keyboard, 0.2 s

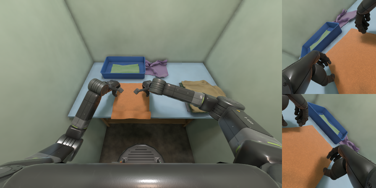R 36 536 407, -1 100 6, -27 -6 96, 33, tips 15 23 124, 21 71 125, 4 73 125, -13 74 122, -28 75 109. L -170 536 409, 1 100 6, -17 6 -98, 36, tips 15 -23 124, 21 -74 125, 4 -74 125, -12 -73 122, -27 -76 109. Base. Head 0 52. Camera 593, 0 80 59, 100 0 0

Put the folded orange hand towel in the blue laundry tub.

R> f15 w10 k1 z3 middle 0 1 1 L> a1 f15 w11 k1 x1 thumb 1 -1 1 index 0 1 0
